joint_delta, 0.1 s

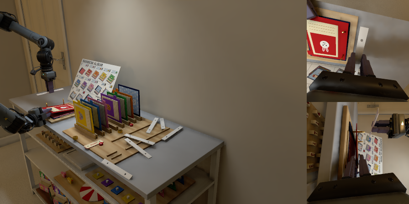R joints -23 -8 -5 63 -35 35 44, 319 4 45, 86 50 -6, -4 20 98, 13. L joints 64 34 -101 93 -65 -24 147, 408 169 114, 1 0 -100, 0 100 0, 19. Torso joints 631. Base. Camera -167 -1313 555, 66 67 -34, 71 -71 -1

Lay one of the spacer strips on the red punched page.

R487503498506497506497500 L494486501488503501501495 B500500500
